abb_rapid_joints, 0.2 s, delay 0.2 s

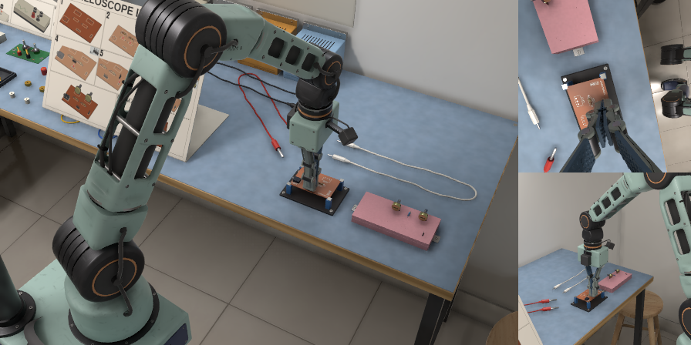R joints 17 25 8 105 -5 50 -103, 497 -85 834, 0 -1 -100, -99 -13 0, 0. Torso joints 222. Base. Camera -314 -563 1752, 58 43 -69, 60 -80 -1
MoveAbsJ [16.7,24.9,8.1,104.7,-4.9,50.5,-103.3], vmax, fine, tool0;
g_MoveTo 0.0;
Set_torso [221.6];
Set_base [0.0,0.0,0.0];

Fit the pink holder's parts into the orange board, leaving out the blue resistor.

MoveAbsJ [16.6,25.6,8.1,104.8,-5.0,49.8,-103.3], vmax, fine, tool0;
Set_base [-0.1,0.0,0.0];
